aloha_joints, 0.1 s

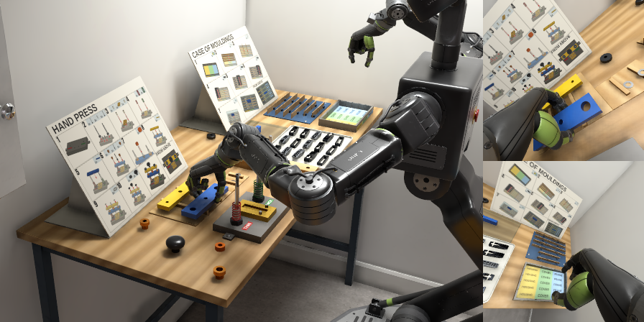R joints 117 98 -84 129 80 -93 48, 343 -420 232, 0 1 -100, 94 -34 0, 27, tips 15 18 125, 15 75 126, 7 44 74, -10 40 66, -21 39 60. L joints 50 62 -53 107 49 -67 42, 517 312 29, 0 1 -100, -100 0 0, 38, tips 15 -21 124, 24 -74 125, 7 -74 125, -10 -40 61, -21 -40 55. Torso joints 339. Base. Camera -184 1580 828, 39 -81 -43, -90 -44 2
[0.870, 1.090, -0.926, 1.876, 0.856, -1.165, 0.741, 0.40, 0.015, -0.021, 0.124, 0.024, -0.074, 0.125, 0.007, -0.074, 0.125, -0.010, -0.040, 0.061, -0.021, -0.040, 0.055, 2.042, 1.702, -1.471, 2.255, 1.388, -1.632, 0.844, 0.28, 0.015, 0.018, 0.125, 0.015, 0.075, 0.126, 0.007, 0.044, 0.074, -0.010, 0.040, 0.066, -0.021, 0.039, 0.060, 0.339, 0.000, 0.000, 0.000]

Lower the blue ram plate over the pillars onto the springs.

[0.875, 1.090, -0.924, 1.876, 0.861, -1.171, 0.738, 0.24, 0.018, -0.051, 0.115, 0.023, -0.059, 0.122, 0.006, -0.059, 0.121, -0.010, -0.040, 0.060, -0.021, -0.040, 0.054, 2.042, 1.702, -1.471, 2.255, 1.388, -1.632, 0.844, 0.28, 0.016, 0.018, 0.125, 0.015, 0.076, 0.126, 0.006, 0.044, 0.074, -0.010, 0.040, 0.065, -0.021, 0.039, 0.059, 0.339, 0.000, 0.000, 0.000]
